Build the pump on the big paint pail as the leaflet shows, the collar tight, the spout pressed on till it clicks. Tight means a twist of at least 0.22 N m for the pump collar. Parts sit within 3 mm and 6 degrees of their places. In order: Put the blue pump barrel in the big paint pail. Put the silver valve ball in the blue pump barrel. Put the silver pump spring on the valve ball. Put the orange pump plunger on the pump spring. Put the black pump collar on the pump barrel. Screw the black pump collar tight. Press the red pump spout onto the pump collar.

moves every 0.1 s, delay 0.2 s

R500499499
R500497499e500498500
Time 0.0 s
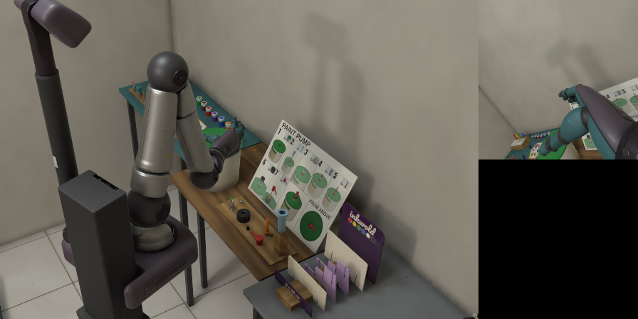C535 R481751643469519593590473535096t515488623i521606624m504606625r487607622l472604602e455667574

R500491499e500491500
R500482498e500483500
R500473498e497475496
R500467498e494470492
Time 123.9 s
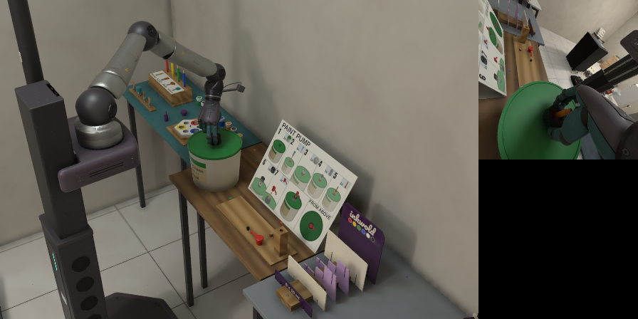C535 R474813727501600500481500402044t513516624i525575626m507576626r490543556l478541551e417707717

R500499498t502499500i499503500m499503500r500499504l500499504
Rm499500500r500498505l500499503
Rl500500502
R500498498r500498503
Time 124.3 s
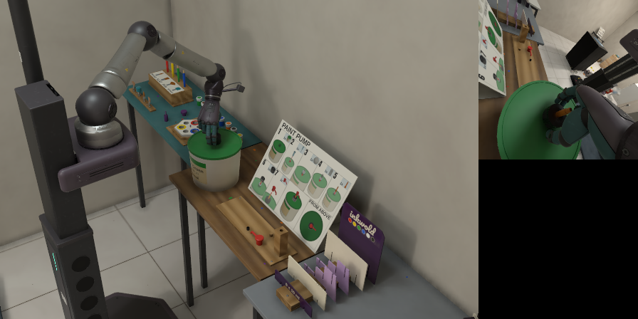C535 R473813727501600500480500402057t515511624i524583626m507583626r490542561l478540555e417707717

R500494498r500500502l501500502
R500488498r500500502
R500476498500501500500l500500502
R500463497l500500502
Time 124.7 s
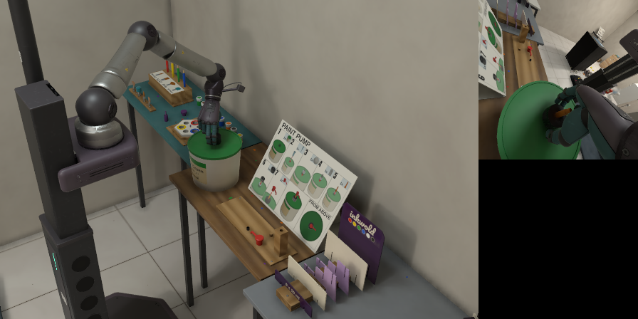C535 R473813727501600500480500402056t515511624i524582626m506582625r490540565l478539557e417707717

R503450493501504500500
R505442486500507500500
R510442475500510500500
R514449464500511500500
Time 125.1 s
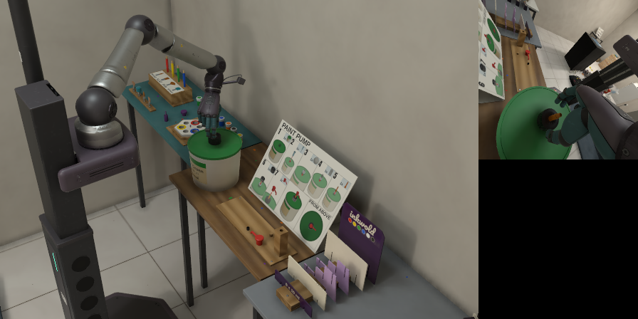C535 R474803726501600500479500402056t515511624i524582626m506582625r490540566l478539560e416700715

R520464452500512500500
R523479443500513501500
R526495438500513501500
R526507436500513500500
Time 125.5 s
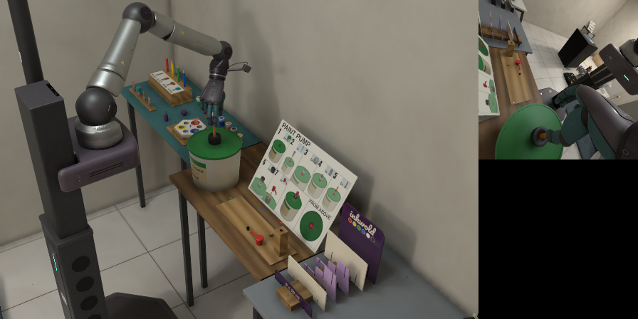C535 R478786716501600500467500405056t515511624i524582626m506582625r490540566l478539560e417688709

R526517437500513500500
R525523438500514500500
R524529439500514500500
R524532441500513500500
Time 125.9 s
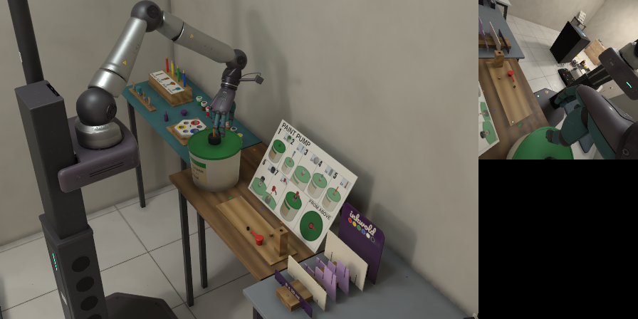C535 R486786696500600500454500411056t515511624i524582626m506582625r490540566l478539560e425686705

R523535442500513500500
R523537443500513500500
R522539445500513500500
R522541446500513499500
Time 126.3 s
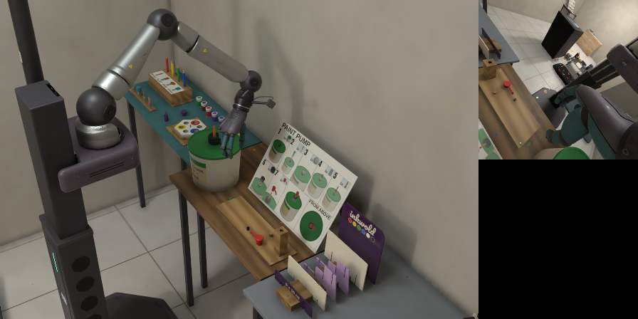C535 R494796677500600500441500419056t515511624i524582626m506582625r490540566l478539560e438692701

R521543447500513499500
R521544448501513500500
R520545449501513500500
R520546450501514500500
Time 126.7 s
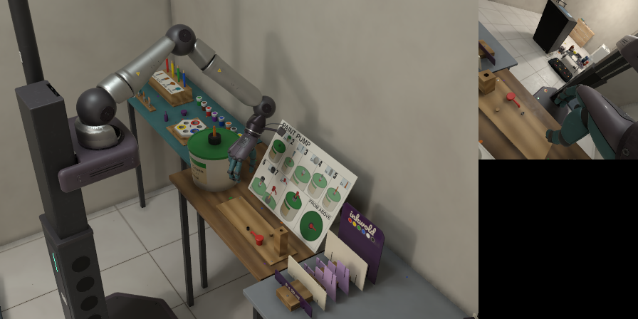C535 R502810660500600500429500429056t515511624i524582626m506582625r490540566l478539560e452702694

R519548452500513499500
R518550455500512499500
R515548461500509499500
R512544468500506500500
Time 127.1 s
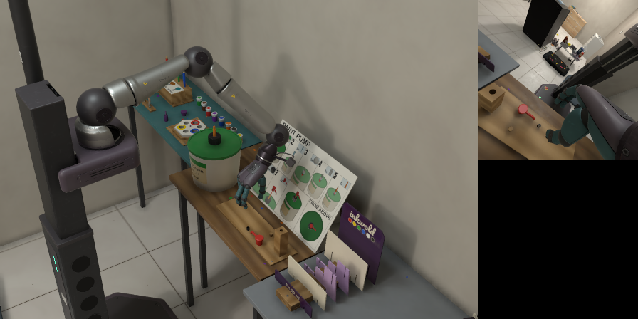C535 R508825643500600501419500441056t515511624i524582626m506582625r490540566l478539560e465717682

R508535478
R504525488
R501515495
hold
